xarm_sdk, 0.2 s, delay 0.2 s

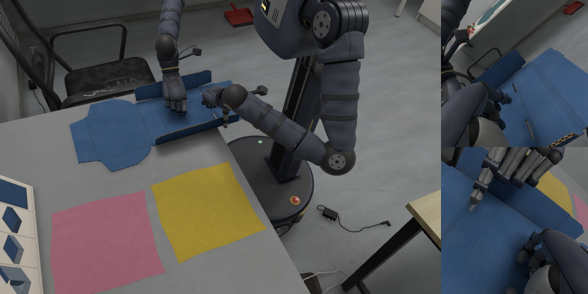R 401 -34 799, 0 2 -100, 6 100 2, 22, tips 16 21 106, 17 73 108, 7 43 74, -10 40 66, -22 40 59. L 296 58 847, 1 -15 -99, -4 99 -15, 73, tips 17 14 122, 15 -104 124, 6 -44 74, -10 -40 66, -22 -39 60. Base. Camera 621 798 1633, -27 -58 -77, -93 36 6
right.set_servo_cartesian([400.8, -33.6, 798.7, 179.1, 0.0, 176.8])
right.set_gripper_position(193)
right.move_thumb(16.3, 21.0, 106.4)
right.move_index(16.5, 72.6, 107.6)
right.move_middle(6.6, 43.1, 74.2)
right.move_ring(-9.8, 40.4, 66.2)
right.move_little(-21.5, 39.5, 59.5)
left.set_servo_cartesian([296.2, 58.2, 846.8, -171.4, 0.1, -177.8])
left.set_gripper_position(645)
left.move_thumb(17.2, 14.1, 122.1)
left.move_index(15.0, -103.9, 124.3)
left.move_middle(6.1, -43.6, 74.2)
left.move_ring(-10.0, -39.9, 66.2)
left.move_little(-21.6, -39.1, 59.8)
base.move(0.0, 0.0, 0.0)

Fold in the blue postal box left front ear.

right.set_servo_cartesian([399.6, -35.5, 789.4, 180.0, -0.3, 176.8])
right.set_gripper_position(246)
right.move_thumb(17.1, 19.2, 107.4)
right.move_index(15.5, 80.9, 112.4)
right.move_middle(6.6, 43.2, 73.5)
right.move_ring(-9.9, 39.9, 65.6)
right.move_little(-21.4, 39.5, 59.6)
left.set_servo_cartesian([281.7, 62.1, 844.1, -173.0, -0.2, -177.2])
left.set_gripper_position(633)
left.move_thumb(15.8, 12.4, 123.3)
left.move_index(14.9, -105.6, 124.0)
left.move_middle(6.1, -43.8, 74.3)
left.move_ring(-10.2, -40.0, 66.6)
left.move_little(-20.5, -38.9, 59.1)
